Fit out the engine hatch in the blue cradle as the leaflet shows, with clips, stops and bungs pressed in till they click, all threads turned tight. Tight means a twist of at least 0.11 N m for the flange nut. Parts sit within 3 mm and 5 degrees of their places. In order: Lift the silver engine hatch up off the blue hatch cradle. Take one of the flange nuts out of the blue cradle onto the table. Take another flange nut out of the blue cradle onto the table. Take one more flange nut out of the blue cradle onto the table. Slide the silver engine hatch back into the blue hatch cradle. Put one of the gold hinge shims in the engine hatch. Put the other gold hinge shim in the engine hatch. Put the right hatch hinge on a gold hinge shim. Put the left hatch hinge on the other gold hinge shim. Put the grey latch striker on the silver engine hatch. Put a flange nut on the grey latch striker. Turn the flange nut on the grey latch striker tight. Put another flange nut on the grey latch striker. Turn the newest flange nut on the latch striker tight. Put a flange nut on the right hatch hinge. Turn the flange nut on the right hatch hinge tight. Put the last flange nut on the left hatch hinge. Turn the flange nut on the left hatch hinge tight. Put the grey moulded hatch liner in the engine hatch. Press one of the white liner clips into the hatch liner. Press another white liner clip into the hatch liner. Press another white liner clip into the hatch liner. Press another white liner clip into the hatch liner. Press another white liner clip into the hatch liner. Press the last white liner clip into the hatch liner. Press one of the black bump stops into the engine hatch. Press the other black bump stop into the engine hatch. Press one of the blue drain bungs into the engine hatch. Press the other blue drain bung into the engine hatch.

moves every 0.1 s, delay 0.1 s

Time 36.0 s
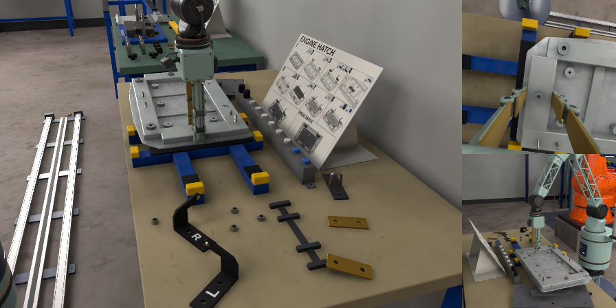C528 R475622515499600504472496596065e416443474

R502491493498500499500
R504494485
R507496476
R509497468500500500500
R511497462
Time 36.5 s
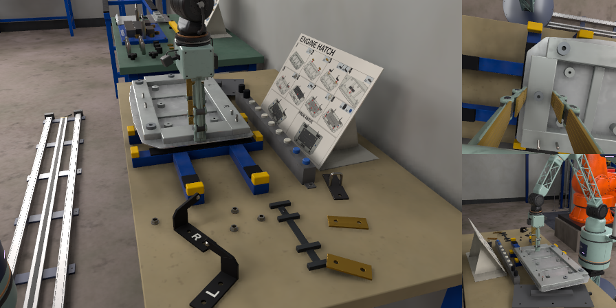C528 R476620511500600501472499596065e415442472

R512497457
R513496453
R514495452
R513496452497500500500
R512497456
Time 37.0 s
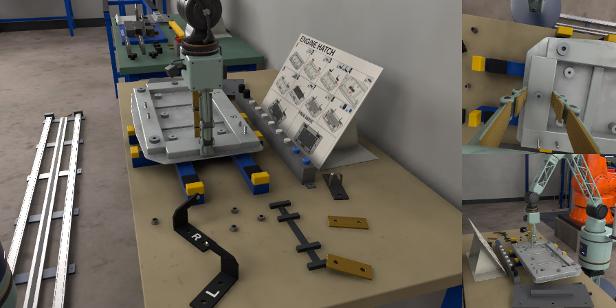C528 R482620490499600503472497596065e419441459

R511496460
R510495465
R509495472
R506495480
R504496487
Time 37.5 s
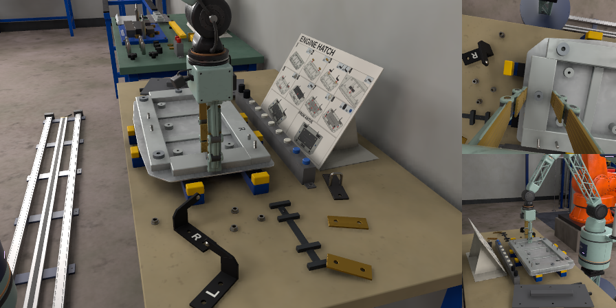C528 R488621472499600502472498596065e422440450

R502498493
R501501497500500499500
R501502499500500500500
R500504500501500500500
hold
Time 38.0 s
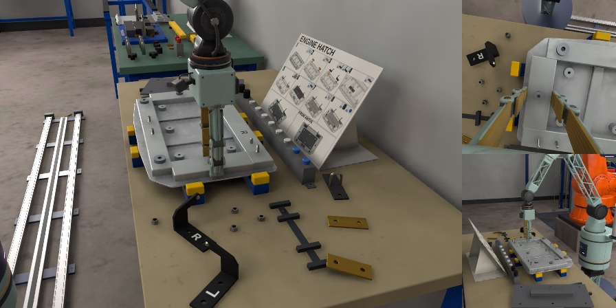C528 R489621468499600502472498596065e423441448

hold
R500504500501500500517
hold
hold
hold
hold
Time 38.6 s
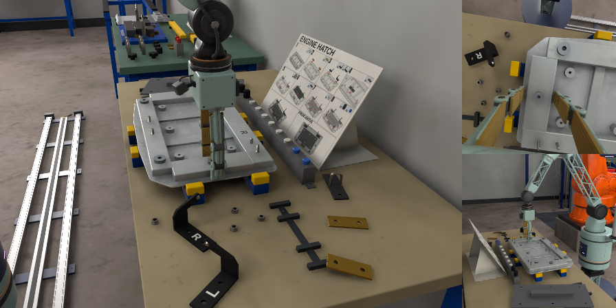C528 R489622468499600503472497596082e424441448

hold
R500493500
R500483501
R498468505
R496459513
R492457528
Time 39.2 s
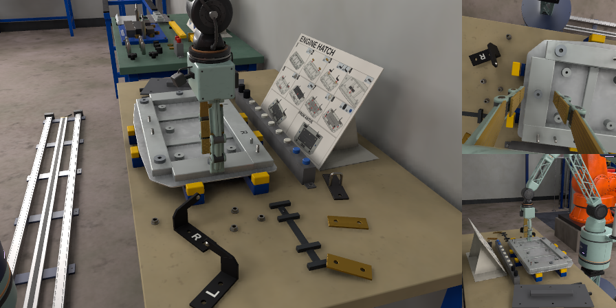C528 R489616469500600503472497596082e419438447

R488463543500499501500
R485475554
R483484560500499501500
R482493564501499501500
R481497566
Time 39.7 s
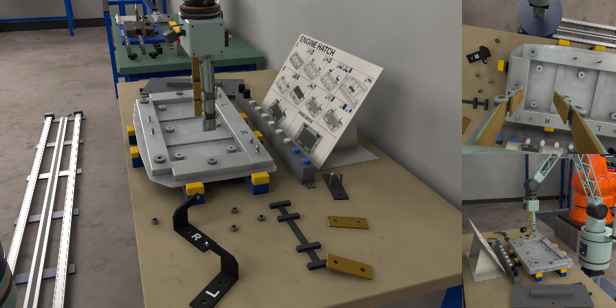C528 R483599490500600502471498596082e405432454

R481500565502499501500
R481502565
R480502564
R481502565
R481502565
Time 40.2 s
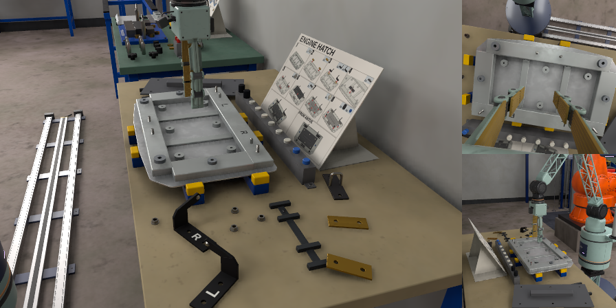C528 R473598523500600501470499595082e402435471

R481502565
R481502565502501501500
R481503565
R481507565503502501500
R482513562
